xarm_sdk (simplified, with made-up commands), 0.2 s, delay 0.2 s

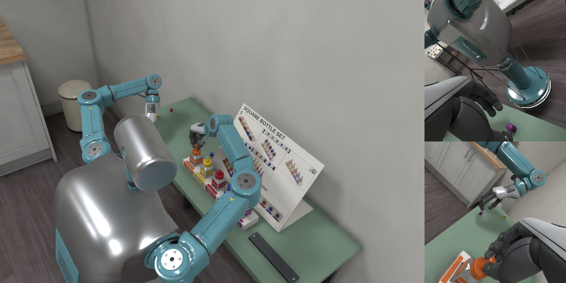R 478 204 129, 1 6 -100, 0 100 6, 3, tips 15 38 124, 24 56 125, 6 56 125. L 403 457 52, 0 0 -100, 51 86 0, 36, tips 15 -22 124, 24 -72 126, 7 -73 125. Base. Camera -148 -657 1092, 47 58 -66, 81 -59 6
right.set_servo_cartesian([478.0, 203.7, 129.0, 176.3, 0.3, 179.9])
right.set_gripper_position(24)
right.move_thumb(15.3, 38.2, 123.6)
right.move_index(23.5, 56.4, 125.3)
right.move_middle(6.3, 55.6, 124.6)
left.set_servo_cartesian([403.0, 457.4, 51.6, -179.8, 0.1, 149.5])
left.set_gripper_position(315)
left.move_thumb(15.2, -21.9, 124.5)
left.move_index(24.2, -72.3, 125.6)
left.move_middle(6.8, -72.7, 124.9)
base.move(0.0, 0.0, 0.0)

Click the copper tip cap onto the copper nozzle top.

right.set_servo_cartesian([478.2, 203.5, 127.3, 176.4, 0.3, 179.9])
right.set_gripper_position(0)
right.move_thumb(16.6, 51.8, 118.7)
right.move_index(21.9, 48.7, 122.7)
right.move_middle(5.9, 48.8, 121.6)
left.set_servo_cartesian([404.4, 457.5, 26.8, -179.9, -0.4, 150.0])
left.set_gripper_position(239)
left.move_thumb(15.4, -25.6, 123.5)
left.move_index(23.3, -67.1, 124.6)
left.move_middle(6.8, -69.6, 124.9)
